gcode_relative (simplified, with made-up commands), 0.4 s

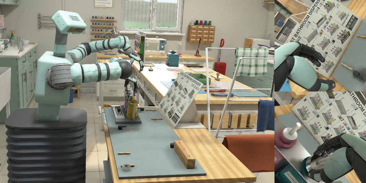R 449 171 166, 0 0 -100, 99 11 0, 27, tips 10 18 104, 21 57 105, 5 59 105. L 500 317 274, 1 0 -100, -94 34 -1, 41, tips 13 -13 104, 20 -66 106, 6 -66 105. Base. Camera 156 -1682 631, 17 96 -24, 99 -17 5

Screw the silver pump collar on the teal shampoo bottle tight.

T1 G91 G1 X-0.2 Y-0.1 Z0.2 A0.2 B0.0 C-0.8 S12.6
T1 M100 (thumb) -1.6 -5.2 1.4
T1 M100 (index) 0.0 2.6 0.6
T1 M100 (middle) 0.4 2.7 1.1
T2 G91 G1 X0.0 Y-0.1 Z0.0
